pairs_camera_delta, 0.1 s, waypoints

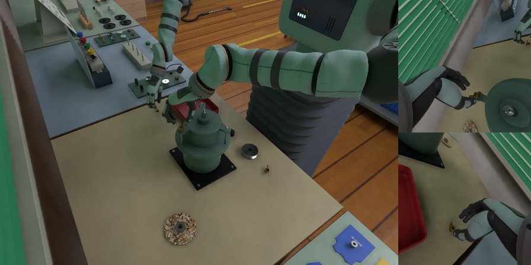R -176 -119 995, -1 68 73, -46 64 -61, 25, tips 12 20 105, 20 59 105, 6 58 105. L -49 -37 652, -1 69 72, 100 1 1, 26, tips 13 -20 105, 20 -59 105, 5 -58 105. Base. Camera 686, 2 -69 -73

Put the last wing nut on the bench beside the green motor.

R: position x=+1 y=+0 z=+0 thumb thumb_x=+0 thumb_y=+0 thumb_z=+0 index index_x=+0 index_y=+0 index_z=+0 middle middle_x=+0 middle_y=+0 middle_z=+0 | L: position x=+0 y=+6 z=+7 rotation rx=+0.2 ry=-4.9 rz=-4.7 grip=-1 thumb thumb_x=+0 thumb_y=+0 thumb_z=+0 index index_x=+0 index_y=+0 index_z=+0 middle middle_x=+0 middle_y=+0 middle_z=+0 | base forward=+0 left=+0 turn_left=+0.0
